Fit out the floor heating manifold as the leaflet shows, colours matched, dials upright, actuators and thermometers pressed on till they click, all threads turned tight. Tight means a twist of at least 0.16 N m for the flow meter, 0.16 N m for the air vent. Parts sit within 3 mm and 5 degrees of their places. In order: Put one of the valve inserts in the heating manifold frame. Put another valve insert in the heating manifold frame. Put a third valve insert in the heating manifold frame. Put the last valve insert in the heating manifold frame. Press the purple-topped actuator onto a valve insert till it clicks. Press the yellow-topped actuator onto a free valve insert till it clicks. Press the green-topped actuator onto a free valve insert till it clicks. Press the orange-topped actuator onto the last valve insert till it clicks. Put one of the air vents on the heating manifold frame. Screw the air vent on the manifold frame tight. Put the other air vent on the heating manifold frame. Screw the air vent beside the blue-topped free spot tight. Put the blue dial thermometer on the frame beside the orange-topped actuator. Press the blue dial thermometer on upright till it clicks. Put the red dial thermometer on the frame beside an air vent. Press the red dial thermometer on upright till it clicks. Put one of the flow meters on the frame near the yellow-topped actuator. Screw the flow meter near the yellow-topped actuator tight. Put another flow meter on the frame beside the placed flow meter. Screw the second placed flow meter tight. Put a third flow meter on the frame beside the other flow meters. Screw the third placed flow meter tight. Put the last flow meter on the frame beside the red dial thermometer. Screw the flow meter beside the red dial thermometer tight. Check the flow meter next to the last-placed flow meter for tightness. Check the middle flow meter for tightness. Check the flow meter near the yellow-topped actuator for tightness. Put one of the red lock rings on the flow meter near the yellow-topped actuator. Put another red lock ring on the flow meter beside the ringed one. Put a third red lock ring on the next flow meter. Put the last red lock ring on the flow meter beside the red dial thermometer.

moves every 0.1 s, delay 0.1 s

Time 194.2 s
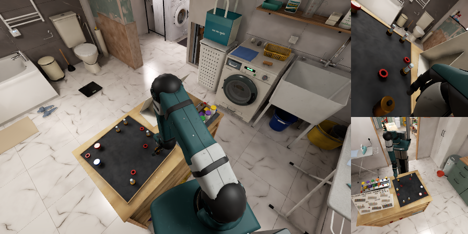C552 R470725369501600500447500585030t515516624i516578626m506543574e491584343 E482552

R494503496
hold
hold
R499511501
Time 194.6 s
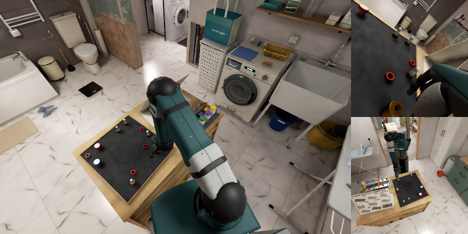C552 R469725368500600500447500585030t515516624i516578626m506543574e489585343 E482552

R499522502
R500526502
R501522501
R501514500
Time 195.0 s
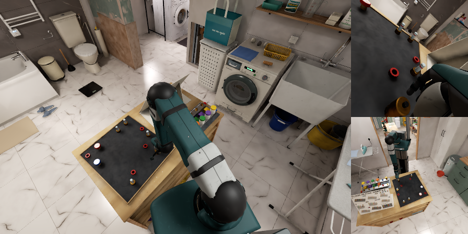C552 R469735368500600500447500585030t515516624i516578626m506543574e488594345 E482552

hold
hold
hold
Rt500505500i499495500
hold
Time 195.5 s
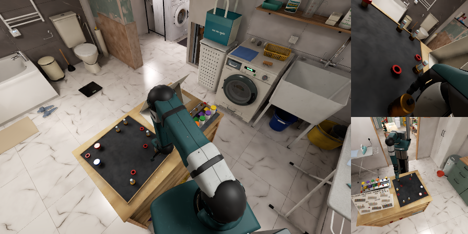C552 R469736369500600500447500585028t515517624i515577626m506543574e488595346 E482552

Ri500495500
Rt500504500i500494500
Rt500504500i500494500
Rt500504500i500494500
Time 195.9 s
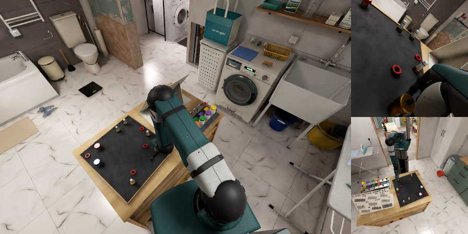C552 R469736369500600500447500585020t515522624i515570626m506543574e488595346 E482552

Rt500504500i500499500
Rt500501500i500501500
Rt500506499i501491498m500500499
Rt501513497i502483496m500500497
Rt502519495i503478494
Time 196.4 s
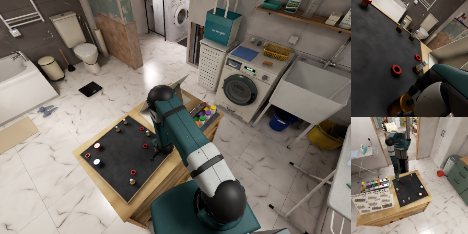C552 R469736369500600500447500585016t515524624i515568625m506543573e488595346 E482552

Rm500500497
R501493501t502520495i503480494m500500497
R502482502500501500500t501520494m500500497
R507473510500503500500m500500497
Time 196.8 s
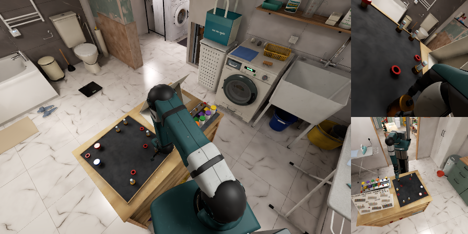C552 R469731369500600500448500585015t515525624i516566626m506543569e489592345 E482552

R514470521500506500500
R521473532500508500500m500500497
R526479539500510500500
R528486542500510500500
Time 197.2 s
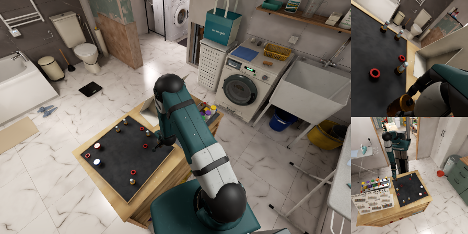C552 R476722380500600500456500590015t515525624i516567626m507543566e497582346 E482552

R530490543500510500500t502520495m500501497
R530493543501509500500
R530494542501509500500
R527497537500507500500
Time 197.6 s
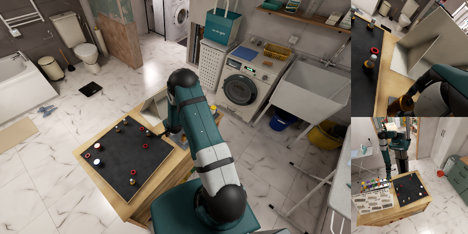C552 R487719398500600500469500595015t515525624i516567626m507544563e507582350 E482552

R521501529500506500500
R513503518
R507501508
hold
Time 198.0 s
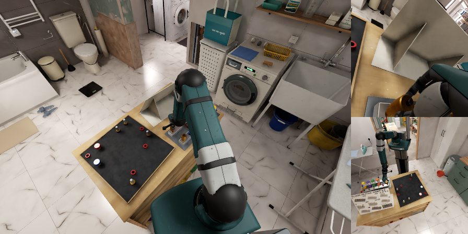C552 R493720406500600500474500597015t515525624i516567626m507544563e511584352 E482552

hold
R501500499500500500500
hold
R500500500
R500501501
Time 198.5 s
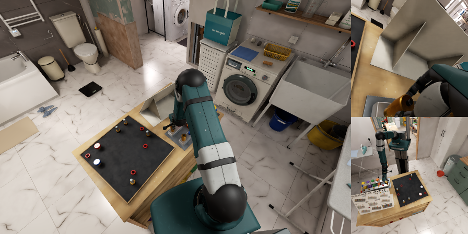C552 R493720406500600500474500597015t515525624i516567626m507544563e512584352 E482552

R499502502
R500504502
R500505501
R500506500
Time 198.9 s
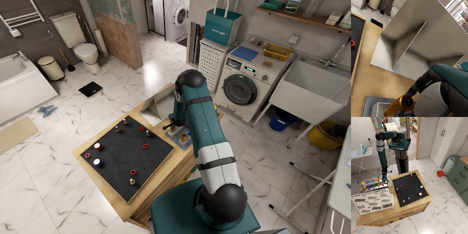C552 R493721407500600500474500597015t515525624i516567626m507544563e511585353 E482552

R500506500
R500505500
R500504500
R500503500
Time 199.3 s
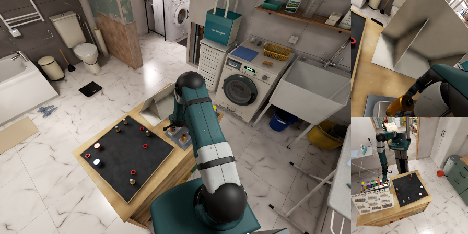C552 R493724407500600500474500597015t516525624i516567626m507544563e511588353 E482552

hold
hold
Rt501510498i501490498m500500501
Rt500497500i500503500m500500502
Rt498495500i501505500m500500503
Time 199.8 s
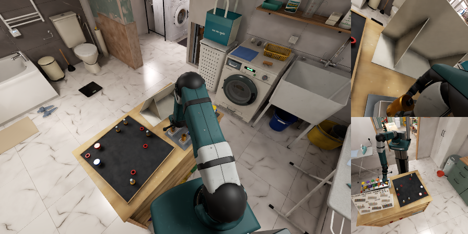C552 R493724407500600500474500597017t516524624i516568626m507544564e511588354 E482552

Rt493497500i507503500m500500503
Rt486502500i513498500
Rt483507500i516493500m500500502
Rt487509500i511491500
